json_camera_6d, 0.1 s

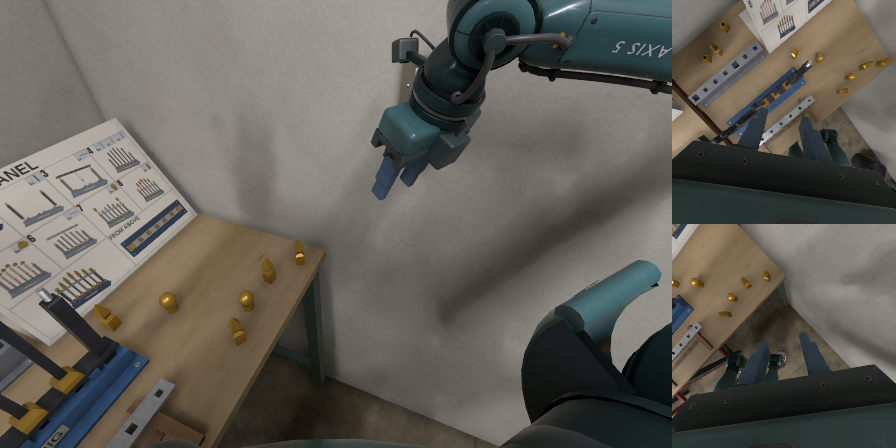R 80 -56 423, -20 52 83, 80 -39 44, 43. L -404 72 215, -10 49 86, 96 -19 22, 45. Base. Head -27 41. Camera 571, 0 -75 -66
{"right": {"position": [0.080, -0.056, 0.423], "rotation": [-0.559, -0.756, 0.342, 0.805, -0.394, 0.444], "gripper": 0.043}, "left": {"position": [-0.404, 0.072, 0.215], "rotation": [-0.270, -0.849, 0.455, 0.958, -0.188, 0.217], "gripper": 0.045}, "base": [0.000, 0.000, 0.000], "head": [-0.463, 0.719]}

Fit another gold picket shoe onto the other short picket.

{"right": {"position": [0.080, -0.056, 0.422], "rotation": [-0.559, -0.755, 0.342, 0.805, -0.394, 0.444], "gripper": 0.043}, "left": {"position": [-0.404, 0.073, 0.214], "rotation": [-0.270, -0.849, 0.454, 0.958, -0.189, 0.217], "gripper": 0.045}, "base": [0.021, -0.015, 0.000], "head": [-0.463, 0.719]}
